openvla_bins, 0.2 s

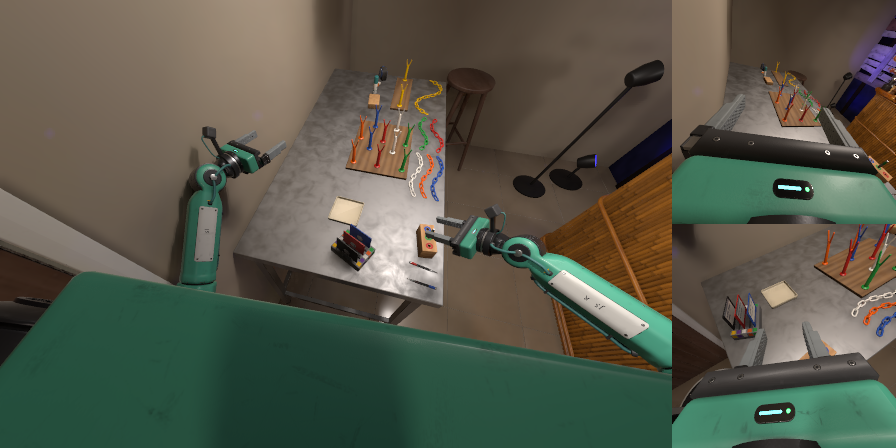R 289 10 679, -64 -24 73, 66 -65 36, 53. L -203 -247 688, 56 -66 51, 83 40 -40, 110. Camera 774, 0 -54 -84

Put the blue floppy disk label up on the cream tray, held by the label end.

96 127 135 112 140 106 92 127 128 128 128 128 128 255
